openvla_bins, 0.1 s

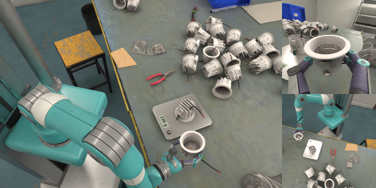R 178 189 722, 80 -41 44, 60 53 -60, 61, tips 0 -40 122, 10 37 123, -10 34 123. Camera 1568, 0 -56 -83

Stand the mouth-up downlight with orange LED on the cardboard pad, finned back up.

125 115 123 116 135 120 112 128 128 128 128 128 128 128 128 128
